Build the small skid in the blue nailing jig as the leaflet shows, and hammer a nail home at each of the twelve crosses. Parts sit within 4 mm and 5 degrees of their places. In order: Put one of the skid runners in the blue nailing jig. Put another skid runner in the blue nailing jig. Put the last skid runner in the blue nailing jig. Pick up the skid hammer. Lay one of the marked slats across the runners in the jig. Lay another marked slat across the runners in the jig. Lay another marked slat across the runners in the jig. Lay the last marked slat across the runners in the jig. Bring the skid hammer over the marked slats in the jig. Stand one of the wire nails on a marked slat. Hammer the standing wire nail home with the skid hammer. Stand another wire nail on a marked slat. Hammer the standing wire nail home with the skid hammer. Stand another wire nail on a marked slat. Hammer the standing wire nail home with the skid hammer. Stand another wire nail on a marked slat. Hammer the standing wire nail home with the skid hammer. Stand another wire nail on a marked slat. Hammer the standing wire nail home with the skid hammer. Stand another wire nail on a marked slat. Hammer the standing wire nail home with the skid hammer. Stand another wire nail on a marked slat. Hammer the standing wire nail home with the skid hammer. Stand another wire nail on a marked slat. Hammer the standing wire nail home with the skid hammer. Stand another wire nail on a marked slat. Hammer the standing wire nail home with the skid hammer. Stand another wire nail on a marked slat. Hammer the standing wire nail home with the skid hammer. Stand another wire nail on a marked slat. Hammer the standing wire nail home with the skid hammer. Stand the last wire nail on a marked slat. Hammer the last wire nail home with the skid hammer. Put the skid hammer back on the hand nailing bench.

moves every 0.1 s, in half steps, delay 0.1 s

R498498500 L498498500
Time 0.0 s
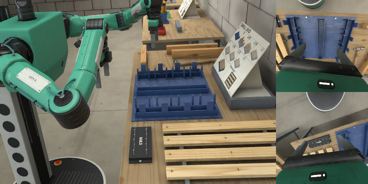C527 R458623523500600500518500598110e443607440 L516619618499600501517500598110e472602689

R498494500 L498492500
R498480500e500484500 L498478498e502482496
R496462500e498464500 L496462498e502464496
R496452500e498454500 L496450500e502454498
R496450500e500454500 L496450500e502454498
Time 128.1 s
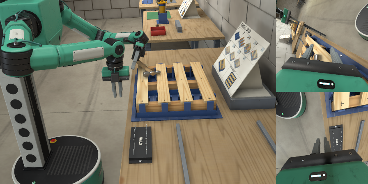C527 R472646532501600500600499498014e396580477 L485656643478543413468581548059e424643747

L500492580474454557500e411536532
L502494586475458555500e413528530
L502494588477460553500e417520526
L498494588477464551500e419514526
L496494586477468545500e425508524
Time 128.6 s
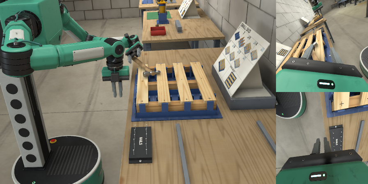C527 R472646532501600500600499498014e396580477 L486654665503516401418556507059e400652757

L496496586479470541500e431504522
L496494580481472537500e437500520
L494494572483476532500e444496518
L494494564485480528500e452494515
L494494556487484524500e462494513
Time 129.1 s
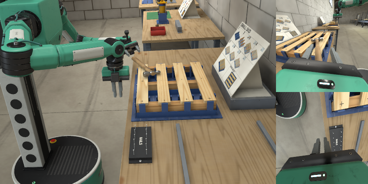C527 R472646532501600500600499498014e397580477 L485653687527504404405520475059e381652763

L493494546488486518500e468496511
L493494534490490514500e476496507
L495496524494494510500e484496504
L498496516496496506500
hold
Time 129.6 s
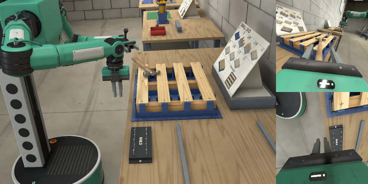C527 R472646532501600500600499498014e397580477 L484651698537500407407501463059e372650766

hold
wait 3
L496500498
hold
L498498500
hold
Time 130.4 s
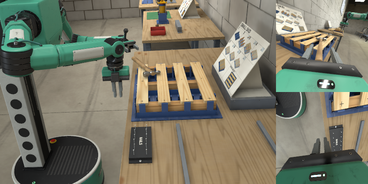C527 R472646532501600500600499498014e397580477 L484652699538500407407500462059e372650766

hold
L504516490498500502500
L509534478
L513548466496502504500
L517550462494502504500
L517542460496502504500
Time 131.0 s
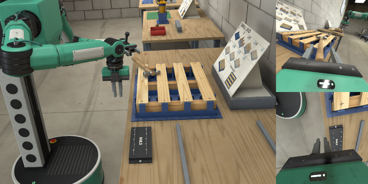C527 R472646532501600500600499498014e397580477 L486658695537499407407497463059e374654762

L515530460
L513516464498500502500
L513508468
L511504472
L507502476
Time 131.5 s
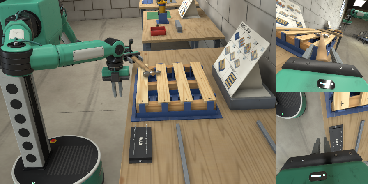C527 R472646532501600500600499498014e397580477 L491666684536497407407494464059e380659754

L504500486
hold
hold
L498498500
L498498500500500500460
L498498500500500500460
